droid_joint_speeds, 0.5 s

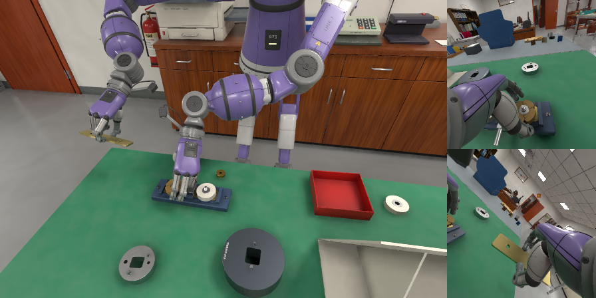R joints 43 86 -57 114 -10 -35 88, 477 -414 133, 38 -20 -91, 93 4 37, 17, tips 17 24 107, 17 67 108, 6 45 63, -10 43 56. L joints 69 -14 -80 57 4 -69 110, 522 -208 39, 14 -34 -93, -92 -39 0, 65, tips 15 -7 125, 24 -87 126, 6 -87 125, -10 -40 66. Torso joints 467. Base. Camera 912 40 534, -74 -20 -65, -22 97 -5

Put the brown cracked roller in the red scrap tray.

[0.00, 0.00, 0.00, 0.00, 0.00, 0.00, 0.00, 0.98, 0.000, 0.000, 0.000, 0.000, 0.000, 0.000, 0.000, 0.000, 0.000, 0.000, 0.000, 0.000, 0.00, 0.00, 0.00, 0.00, 0.00, 0.00, 0.00, 0.41, 0.000, -0.008, 0.000, 0.000, 0.008, 0.000, -0.001, 0.010, 0.000, 0.000, 0.000, 0.000, 0.000, 0.000, 0.000, 0.000]
